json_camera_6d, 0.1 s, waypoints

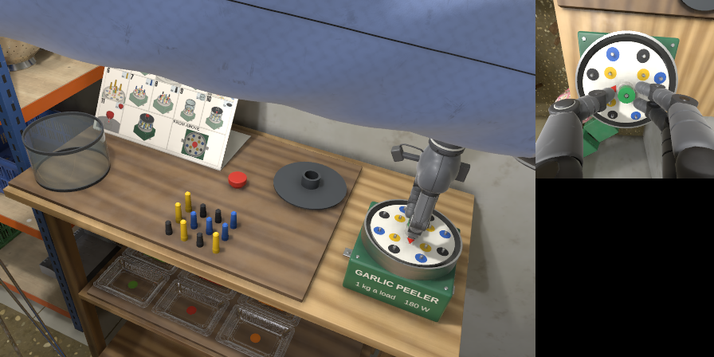R 295 83 878, -7 77 63, 40 -56 73, 32, tips 0 -28 176, 15 26 178, -15 26 178. Camera 752, 7 -78 -63
{"arm": {"position": [0.295, 0.083, 0.878], "rotation": [-0.915, -0.300, 0.269, 0.397, -0.557, 0.730], "gripper": 0.032, "thumb": [0.000, -0.028, 0.176], "index": [0.015, 0.026, 0.178], "middle": [-0.015, 0.026, 0.178]}}

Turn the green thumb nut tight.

{"arm": {"position": [0.297, 0.083, 0.878], "rotation": [-0.932, 0.171, -0.320, -0.355, -0.608, 0.710], "gripper": 0.032, "thumb": [0.000, -0.028, 0.176], "index": [0.015, 0.027, 0.178], "middle": [-0.015, 0.027, 0.178]}}
